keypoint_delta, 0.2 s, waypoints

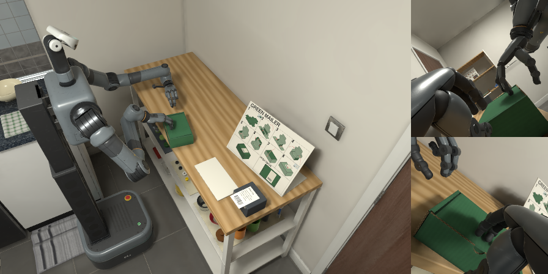R -240 1177 1246, 24 97 7, 92 -25 30, 60, tips 17 9 124, 27 85 125, 6 87 124, -16 85 121. L -202 1153 1418, 24 67 -70, -22 74 63, 23, tips 16 -27 123, 25 -67 125, 6 -66 125, -13 -41 67. Base. Camera 2113, 0 71 70, 100 0 0

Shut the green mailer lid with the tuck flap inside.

R500503499492502498505500501t500497500i501502500m500504500r500503500 L500500500499504503501497497t499500500i500500500m500500500r500500500 B500500500
